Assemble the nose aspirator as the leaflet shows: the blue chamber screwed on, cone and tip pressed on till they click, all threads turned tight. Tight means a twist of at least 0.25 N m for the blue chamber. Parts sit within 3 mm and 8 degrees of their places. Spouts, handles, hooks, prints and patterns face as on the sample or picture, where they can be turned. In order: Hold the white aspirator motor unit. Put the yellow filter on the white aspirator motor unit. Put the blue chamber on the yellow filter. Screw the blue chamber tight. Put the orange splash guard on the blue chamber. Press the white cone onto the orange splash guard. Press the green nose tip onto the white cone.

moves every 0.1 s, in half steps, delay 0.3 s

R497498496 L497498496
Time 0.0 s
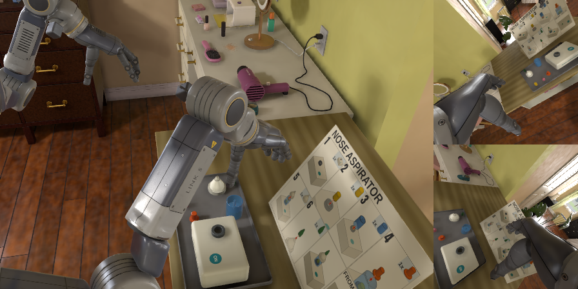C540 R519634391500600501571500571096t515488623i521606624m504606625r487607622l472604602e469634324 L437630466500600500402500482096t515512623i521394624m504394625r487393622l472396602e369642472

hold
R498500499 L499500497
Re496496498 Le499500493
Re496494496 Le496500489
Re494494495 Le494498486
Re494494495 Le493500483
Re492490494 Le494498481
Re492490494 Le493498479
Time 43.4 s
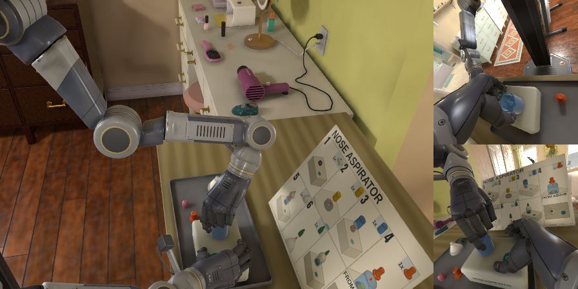C540 R506696388507557582598481505071t515504624i521590625m504589625r488590621l479583610e409644323 L504689403501600500559500581034t515487624i515420625m507456574r490459564l478460558e448633416

L499500502500392500500l501501501
L499500502500396500500
Rr499499501 L500498500500402500500
L500498500498412499500
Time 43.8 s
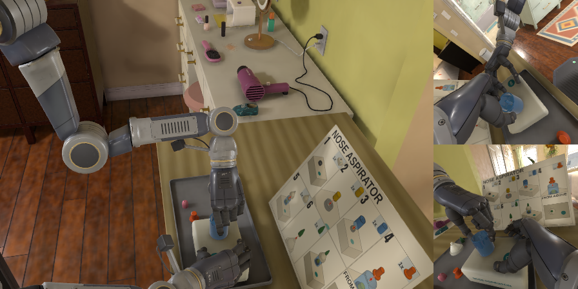C540 R506696388507557582598481505071t515504624i521590625m504589625r487590622l478583610e409644323 L504689403500600501481499598033t515487624i515420625m507456574r490460566l478460559e429642414

L499500497499420497500
L499500497499434497500
L501498498498458499500
L500500500500478500500t500495500i500505500
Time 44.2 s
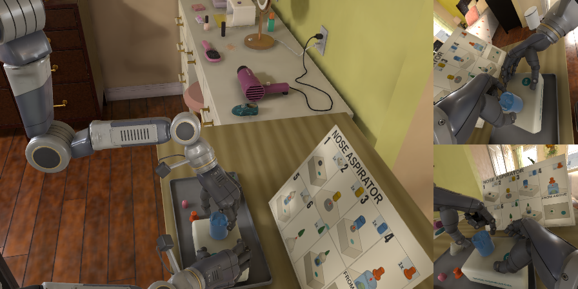C540 R506696388507557582598481505071t515504624i521590625m504589625r487590622l478583610e409644323 L504689404500600500419499559033t515487624i515420625m507456574r490460566l479461560e409646421

Rr500500499 L498504499
L500504500500500500500
L500502500500508500500t500496500i500504500
L497500501500522500500t500502500i501504500
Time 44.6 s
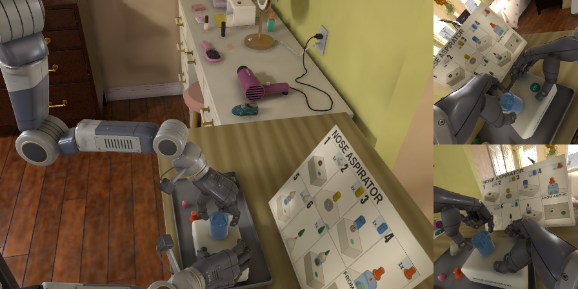C540 R506696388507557582598481505071t515504624i521590625m504589625r487590622l478583610e409644323 L504689404501600500404500528032t515486624i515421625m507456574r490460566l479461560e404646426

L497500501499546502500i500501500
Rl495496501 L498502499499564502500t500489499i502511499m500500499r500500499l500500499
L499500497500568500500t501474495i503525494m500500497r500500497l500500497
Rr499500501 L498498499501556498500t503463489i505535488l501500497e542494466
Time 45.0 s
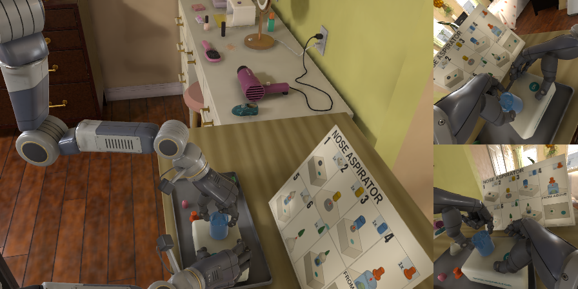C540 R506696388507557582598481505071t515504624i521590625m504589625r487590621l478584609e409644323 L504689404501600500406500535027t516483624i515425625m507456574r490460566l479461560e404647425

L498498499499530497500t500465489m500500497r500500497
Rr499500501l494496501 Lt497464487i506536486m500500497r500500497l501499498
L496498498500502500500m500500497l500500498
Li506536486m500500497r500500497l500500498
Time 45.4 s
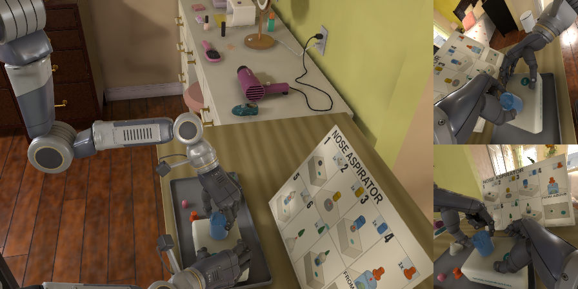C540 R506696388507557582598481505071t515504624i521590625m504589625r488590621l479583609e409644323 L504689404500600500431500572024t520480624i514427625m507456572r490460564l479461557e413646418

L499498497500516500500t496461485i507540483m500500497r500500497l500500498
Rr499500500 L497498496502542501500i507541482m500500497l500499498
Rl494495502 L498498499500550500500t495460484m500500497r500499497l500499498
L500498500500530500500t493460484m500500497l500499498
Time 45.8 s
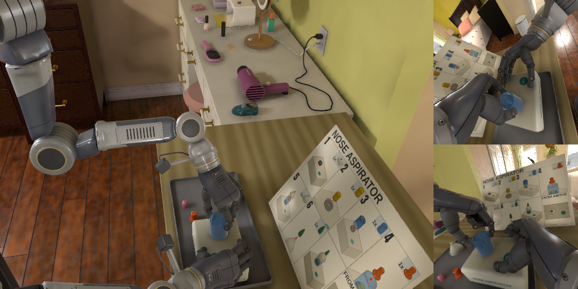C540 R506696388507557582598481505071t515504624i521590625m504589625r488590622l478583609e409644323 L504689404501600500434501575022t521479624i514427625m507456568r490460560l479461555e415645417

Rl494494502
Rl494495501 Lt488461485i507541482m500499498r499499499l500499499
hold
Rl494496501 Lt492477494i504525493r500499500
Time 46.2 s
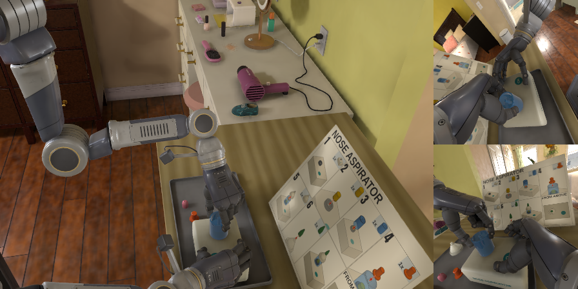C540 R506696388507557582598481505071t515504624i521590625m504589625r488590622l478583610e409644323 L504689404500600500454500589021t526478624i514428625m507456564r491459557l479460552e421644415

Rl495496501 Lt499498500i500503500m500501501r501500500l500501500
Rr499501500 L498496499t500501500i500499500r501501500
Lt500502500i500497500
Rl495496501 Lt499503500i500496500
Rl495496501 Lt497508500i500493500m500500502r500500502l501500502
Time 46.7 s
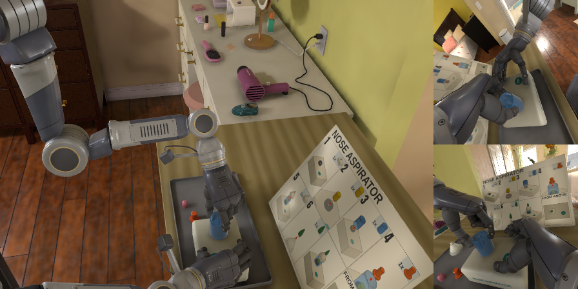C540 R506696388507557582598481505071t515504624i521590625m504589625r487590622l478583610e409644323 L504689403501600500454500589023t526479624i514427625m507455563r490458557l478459551e421644415

Lt492508500i501495500m500500506r499499504l501501505
Rl495496501 Lt491504500i501498500r499501505
Lt493500500m500500506r499501503
L497484501t496498500m499500505r500500502l500500502
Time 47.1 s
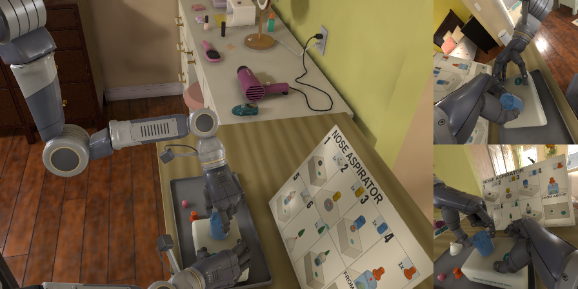C540 R506696388507557582598481505071t515504624i521590625m504589625r487590622l478583610e409644323 L504689403501600500456500590029t526483624i514422625m507456564r491459557l478460552e421644414

L497464501t497496500i500502500m499500505r500500505l500500504
Rr499500499 L495460509494492504500t498489500i500511500r500500504
L489468521488484510500t499488500i500512500
L484480537484480514500t500489500i500511500
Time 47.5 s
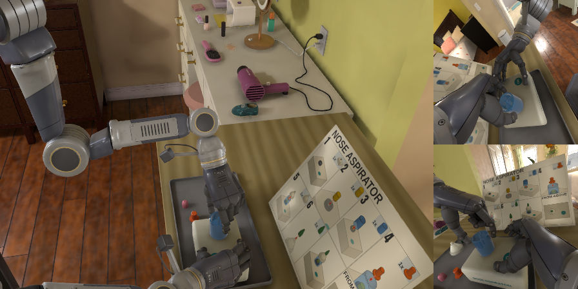C540 R506696388507557582598481505071t515504624i521590625m504589625r487590622l478583610e409644323 L504688403500600500456500590034t517487624i515420625m507457571r490460562l479461556e421644414

L479488545481476515500t501493499i501508499m500500499l500500499
Rr500500501 L475496548478474516500t500501500i500502500m501500500l501500500
L475500548480474517500t500495499i501507499
L475506548481476515500t501482495i502519494m500500498r500499498l500500498
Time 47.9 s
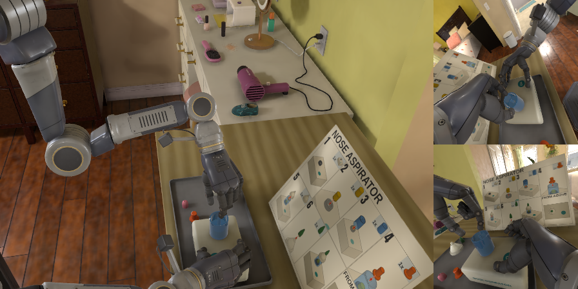C540 R506696388507557582598481505071t515504624i521590625m504589625r487591621l479583609e409644323 L502681408495600492447504585017t515476624i515431625m506457574r490460566l479461560e422644415

L476510546481476515500t500499500i500501500m499500500r500500501l499500500
Rr499499500 L477516545481476515500i499493501r500500501l500500501
L478520543481474515500l500500501e509498500
L479526541480474517500i499494501m500500501e512498499
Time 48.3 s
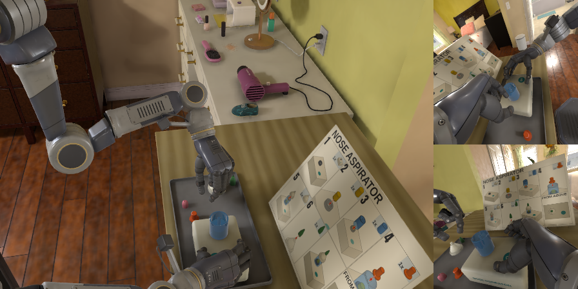C540 R506696388507557582598481505071t515504624i521590625m504589625r488591621l479583609e409644323 L497680418486596475431509572005t515469623i516440624m507457574r490460565l479461559e421644417

L481532537480476517500
Rl494495501 L484538535481476515500
L485542528481474515500
L488546523481474515500
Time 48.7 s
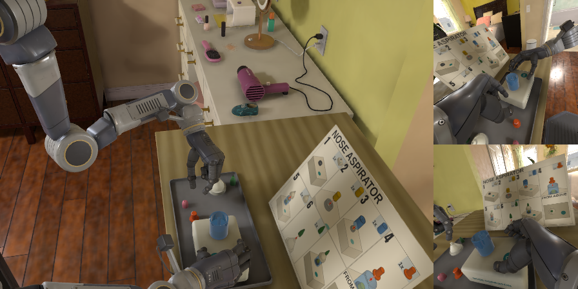C540 R506696388507557582598481505071t515504624i521590625m504589625r488591621l479583610e409644323 L492685426482589458417509555012t515472624i515434625m506457574r490460566l478461560e423644417

Rr500499501 L491548518481476515500
L495546511484478514500
Rl495495502 L496542507486480513500
Rl495494502 L496526503492486507500
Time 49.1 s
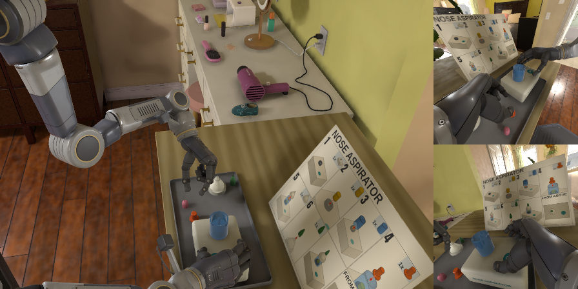C540 R506696388507557582598481505071t515504624i521590625m504589625r487590621l478583609e409644323 L489694432481579441407506537013t515473624i515434625m506457575r490460566l478461560e425644419

hold
L498500499500500500500
Rr499500499l494495501
Rl494496501
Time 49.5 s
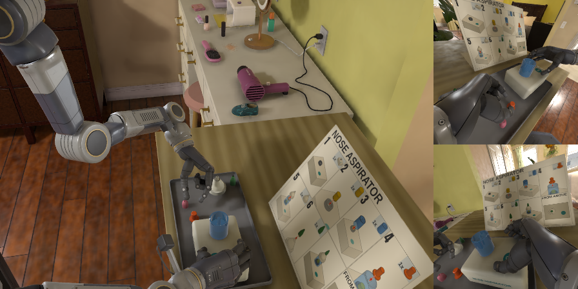C540 R506696388507557582598481505071t515504624i521590625m504589625r488590622l479583610e409644323 L488702434484570430403500522013t515473624i515434625m506457575r490460566l478461560e428643421

Rl495496501 L499500497
L497510487
Rl495497501 L498524474
L498530472
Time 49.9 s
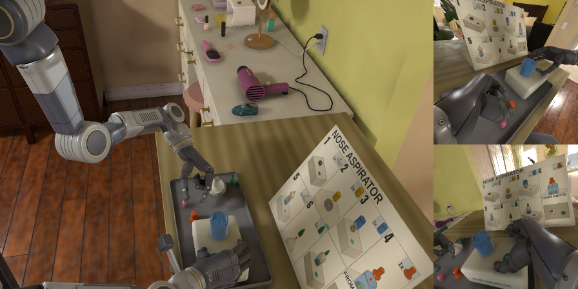C540 R506696388507557582598481505071t515504624i521590625m504589625r487590621l479583610e409644323 L488702434484570430403500522013t515473624i515434625m506457575r490460566l478461560e428643421

L499530479
L498524490
Rl495497501 L499514497t500498500i500501500
Rr500499501 L500506500t500496500i500504500
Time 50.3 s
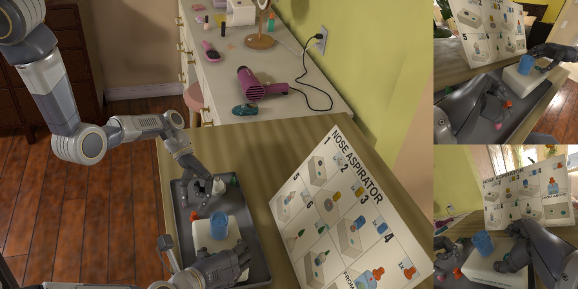C540 R506696388507557582598481505071t515504624i521590625m504589625r487591621l479583610e409644323 L488706429484570430403500523013t515473624i515434625m506457575r490460566l478461560e426644420

Rl494498501 L500504500t500496500
Lt500496500i500504500
Rr499498500 Lt499497500i500504500
Lt499497500i500504500
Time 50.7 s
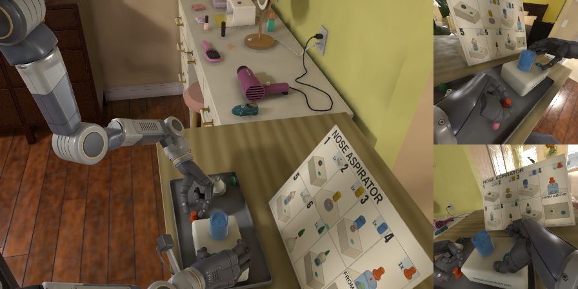C540 R506696388507557582598481505071t515504624i521590625m504589625r488591621l479583610e409644323 L488710428484570430403500522011t515471624i515435625m506457575r490460566l478461560e427644421

Rl494499500 Lt500497500i501504500
L498498499t501500500i500501500
L498482499t501496498i501505498m500500499r500500499l501500499
L498462499t501491497i501509497m500500497r500500497l501500497
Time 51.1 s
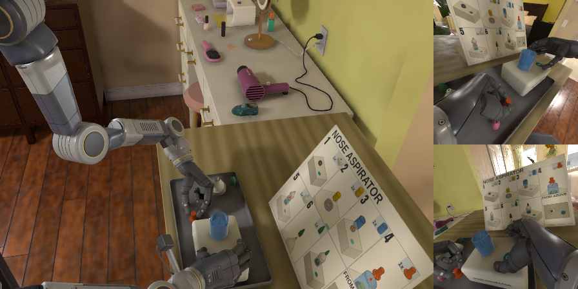C540 R506696388507557582598481505071t515504624i521590625m504589625r488591622l479583610e409644323 L488710428484570430403500522005t515468624i515439625m506457574r490460566l478461560e427644421

Rl494498501 L501440494500498500500t501489497i502510497
L506422488500496500500m500500497r500500497e463506485
Rr499497500l494497502 L515416476i501510497m500500497r500500497l501500498
Rl494496502 L523418464500498500500m500500497r500500497l501499498
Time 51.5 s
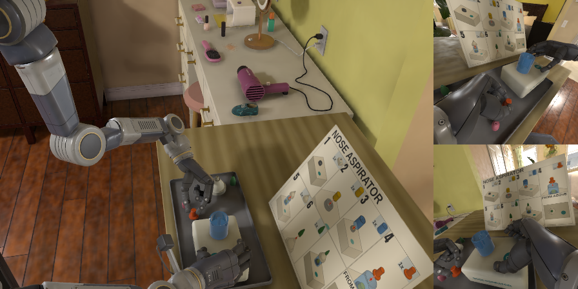C540 R506696388507557582598481505071t515504624i521590625m504589625r488591621l478584609e409644323 L488706428484570430403500522003t515467624i516441625m506457574r490460565l479461559e425644420

L530426455499496502500m500500497r500500497l501499498
Rl494496501 L537436445497496501500t501490497m500500497r500500497l500500498
L544450437498496499500
Rl494497501 L545464433498496499500m500500497r500499497l500500498
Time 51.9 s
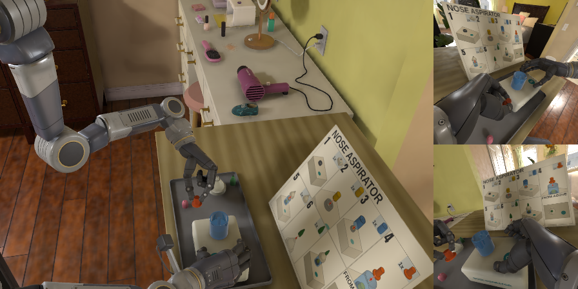C540 R506696388507557582598481505071t515504624i521590625m504589625r487590621l478583610e409644323 L491689423486571431402500520002t515466624i516441625m506456570r490460562l479461555e416645417

Rr500498501 L537486445
L524508463500498500500m500500497l500499498
L512514481
Lm500499498r499499499l500499499
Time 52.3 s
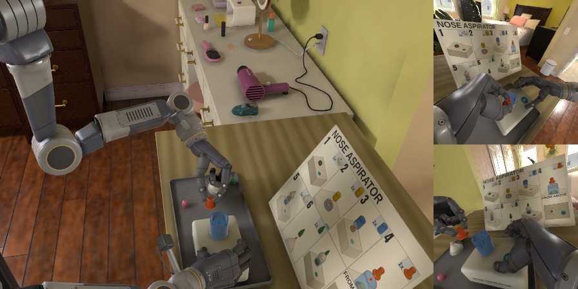C540 R506696388507557582598481505071t515504624i521590625m504589625r487590621l478583610e409644323 L501677410487570430402500517002t515466624i516441625m506456567r490460559l479460553e415645416

Rr499499500
Rl494498501
Lt502490497r500498499l500499500
L500504500
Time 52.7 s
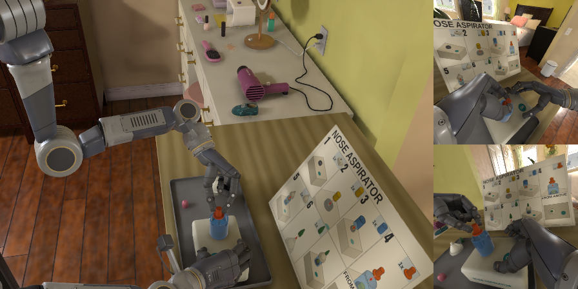C540 R506696388507557582598481505071t515504624i521590625m504589625r488589622l478583610e409644323 L504679405488570429401500517002t515466624i516441625m506456564r490459557l479459551e416645415

Rl494498500 L500512500
Rr499499500 L500516500
Rl495499500 L497516501
Rl495498501 L498516499
L500518500
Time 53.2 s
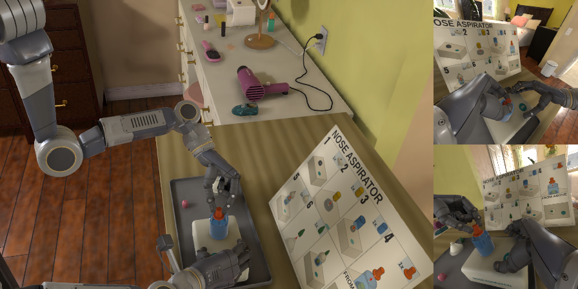C540 R506696388507557582598481505071t515504624i521590625m504589625r488590622l478583610e409644323 L504680405488570429401500517003t515466624i516441625m506455563r490457556l478458551e416645415

Rl494497501 L500514500
Rl494496501
Rr499499500 L497500501
Rl494495502
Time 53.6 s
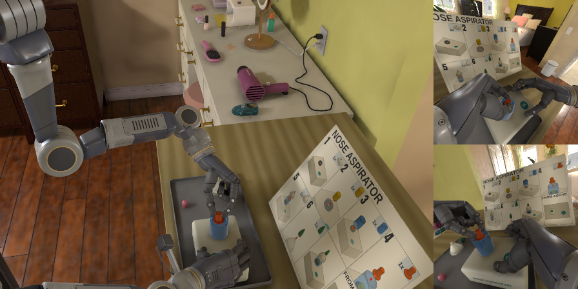C540 R506696388507557582598481505071t515504624i521590625m504589625r487590622l478584609e409644323 L505684405488570429401500517003t515466624i516441625m506455563r490457556l478458551e416645415

Lt501492498i501509497
L498498499t501497499i501504499
Rl495495501 Lt500501500i500499500
Rl494495501 Lt500502500i500498500
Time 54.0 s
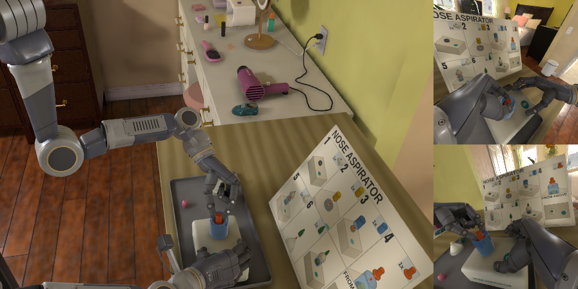C540 R506696388507557582598481505071t515504624i521590625m504589625r487590622l478583610e409644323 L504685405488570429401500517003t515466624i516441625m506455563r490457556l478458551e416645415

Rl495495501 Lt500503500i499497500
Rr500501500 Lt500503500i499497500
Li499497500m500500501
L498496499t500501500m500500502r500501501l500501501
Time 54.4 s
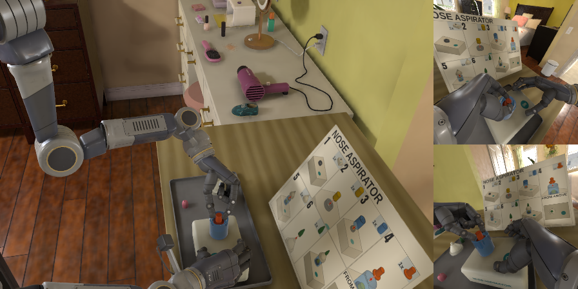C540 R506696388507557582598481505071t515504624i521590625m504589625r487589622l478583610e409644323 L504685405488570429401500517006t515468624i516439625m506455563r490457556l478458551e416645415

L499484502500498500500
L496468507498496499500m500500502r500501502e495500497
L492476529496486498500m500500502r500500504l500500502
Rr499501500 L489496557495474497500m500502505r500501503l501502505
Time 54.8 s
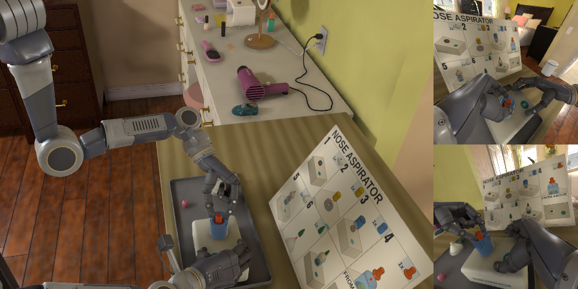C540 R506696388507557582598481505071t515504624i521590625m504589625r488590622l479583610e409644323 L504684405488570429401500516009t515470624i515436626m506455565r490457556l478459552e416645415

L488510572494468499500m500502505r500503504
L486516576492466498500m500500503r500502504l500500503
Rr499501500 L485520578492466498500m500500502l500500503
L485524578492466498500m500500502r500500502
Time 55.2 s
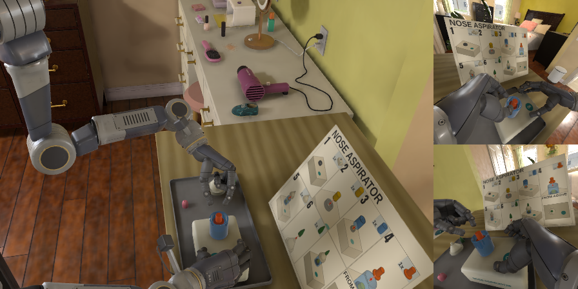C540 R506696388507557582598481505071t515504624i521590625m504589625r488590622l479583610e409644323 L503681414499568427400501502009t515470624i515436626m506457568r490458560l478460555e411646418

L486524576493464496500m500500502r500500502l501501502
Rr499502500 L487524574495464497500m500500502r500500502
L485524573494466499500m500500502
L485526573492466498500m500500502
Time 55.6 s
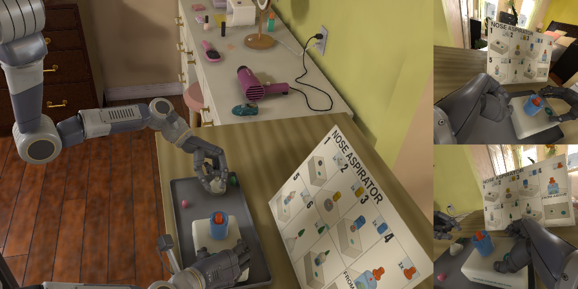C540 R506696388507557582598481505071t515504624i521590625m504589625r488590621l478583610e409644323 L501685431519563425403502477009t515470624i515436626m506457571r490460564l478461559e400646427

L488526572493466496500e485496503
L488528572495466497500
L488524559496470500500
L491520545496476500500
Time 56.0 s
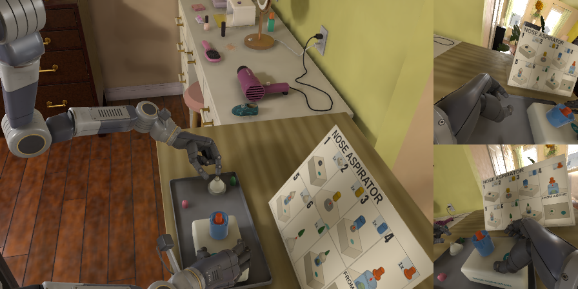C540 R506696388507557582598481505071t515504624i521590625m504589625r487590621l478583610e409644323 L499691447540559430413501452009t515470624i515436626m507457573r490460565l479461559e393645431

Rr499501500 L495512527498486499500
hold
hold
hold
